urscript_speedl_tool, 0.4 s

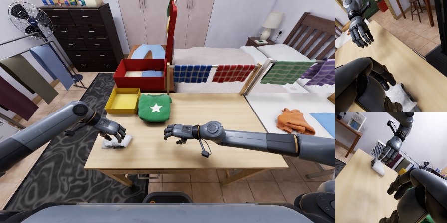R 25 549 269, -35 93 10, -88 -37 29, 49, tips 16 14 123, 27 80 125, 6 80 125, -16 80 121. L -274 547 271, -5 100 -5, -100 -4 6, 36, tips 17 -21 124, 26 -73 125, 6 -73 125, -15 -73 121. Base. Head 0 50. Camera 1400, 0 77 64, 100 0 0

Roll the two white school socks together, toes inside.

speedl(in_tool([0.000, 0.000, 0.000, 0.00, 0.00, 0.00]), a=5) # right
rq_move(123) # right
set_thumb([0.000, 0.000, 0.000]) # right
set_index([0.000, 0.000, 0.000]) # right
set_middle([0.000, 0.000, 0.000]) # right
set_ring([0.000, 0.000, 0.000]) # right
speedl(in_tool([0.001, -0.066, -0.010, -0.20, -0.01, 0.10]), a=5) # left
rq_move(140) # left
set_thumb([0.000, 0.003, 0.000]) # left
set_index([0.000, -0.005, 0.000]) # left
set_middle([0.000, -0.002, 0.000]) # left
set_ring([0.000, -0.005, 0.000]) # left
set_base([0.000, 0.000, 0.000])
set_head([0.00, 0.00])
